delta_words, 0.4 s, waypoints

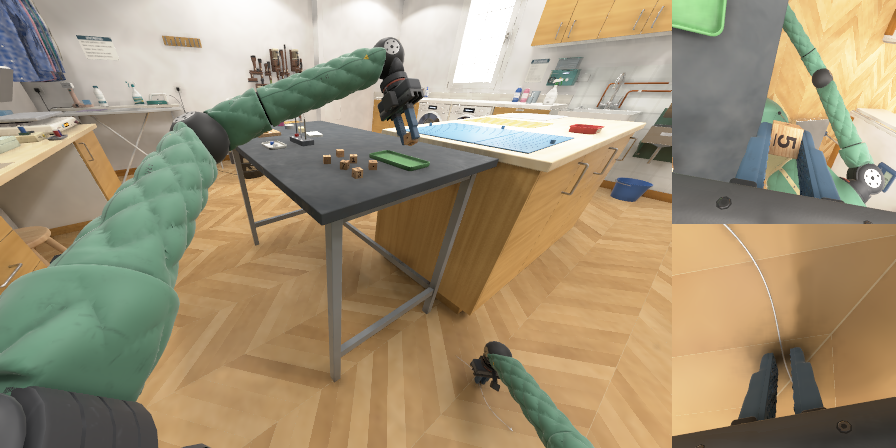R 622 1092 473, 0 100 -1, -99 0 14, 14. L 190 114 611, 29 82 -49, 47 -56 -68, 24. Camera 1108, 0 52 85, 100 0 0

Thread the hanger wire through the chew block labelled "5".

R down 7 away 1 ccw 1 L left 1 close 24
